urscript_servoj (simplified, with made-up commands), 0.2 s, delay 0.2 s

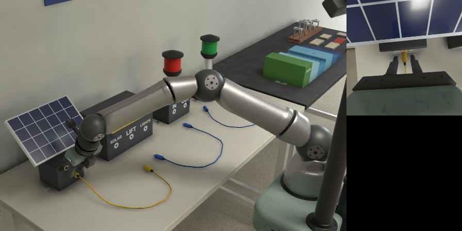R joints -24 60 41 60 -65 62 74, 639 452 70, 47 -3 -88, -3 -100 1, 33. Torso joints 457. Camera -276 1196 900, 51 -71 -48, -80 -60 3
servoj([-0.4199, 1.0450, 0.7119, 1.0491, -1.1354, 1.0747, 1.2917])
rq_move(177)
set_torso([0.457])

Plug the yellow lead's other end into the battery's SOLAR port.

servoj([-0.3125, 0.8417, 0.7268, 1.3746, -1.1047, 1.0195, 1.4424])
rq_move(166)
